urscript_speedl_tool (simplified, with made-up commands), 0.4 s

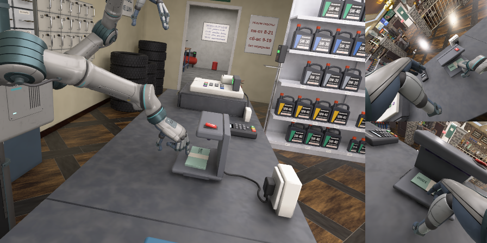R 14 376 803, 3 98 22, 99 0 -14, 52, tips 15 -1 122, 15 95 120, 6 36 87, -9 31 79, -18 32 70. L -121 -26 967, 0 100 0, -99 0 11, 93, tips 15 10 122, 21 -103 119, 4 -105 123, -13 -106 119, -28 -102 98. Camera 410, 4 32 95, 99 -12 0

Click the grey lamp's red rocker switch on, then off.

right: speedl(in_tool([-0.001, -0.027, -0.053, 0.00, 0.00, 0.00]), a=5)
right: rq_move(112)
right: set_thumb([0.000, 0.000, 0.000])
right: set_index([0.000, 0.000, 0.000])
right: set_middle([0.000, 0.000, 0.000])
right: set_ring([0.000, 0.000, 0.000])
right: set_little([0.000, 0.000, 0.000])
left: speedl(in_tool([0.000, 0.000, 0.000, 0.00, 0.00, 0.00]), a=5)
left: rq_move(0)
left: set_thumb([0.000, 0.000, 0.000])
left: set_index([0.000, 0.000, 0.000])
left: set_middle([0.000, 0.000, 0.000])
left: set_ring([0.000, 0.000, 0.000])
left: set_little([0.000, 0.000, 0.000])
